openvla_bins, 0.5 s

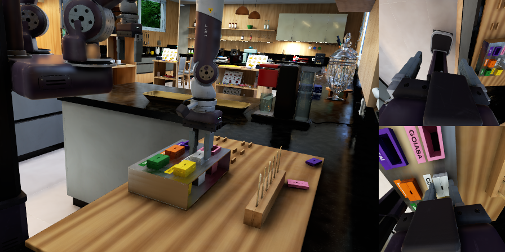R 30 74 838, -5 96 27, 89 17 -43, 33. L -226 -257 1133, -6 96 27, 73 22 -65, 94. Base. Camera 404, 6 -96 -27

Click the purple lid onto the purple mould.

128 127 128 129 128 128 152 128 128 128 128 128 128 255 128 128 128
